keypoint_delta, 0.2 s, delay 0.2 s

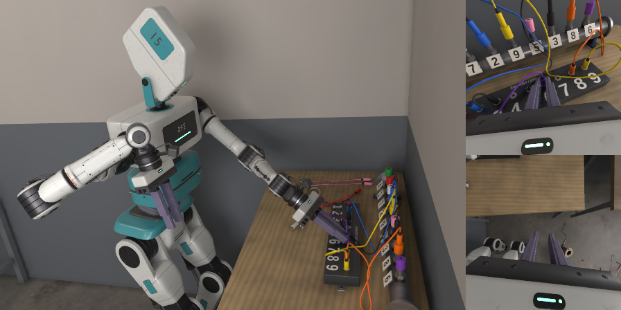R -232 609 1026, 22 97 -11, -45 0 -89, 27. L 266 803 1155, 71 57 -42, -52 1 -86, 12. Base. Camera 1659, -4 39 92, 99 11 0

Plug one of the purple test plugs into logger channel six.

R502500499499501500499501500 L503499499503505512490506491 B500500500
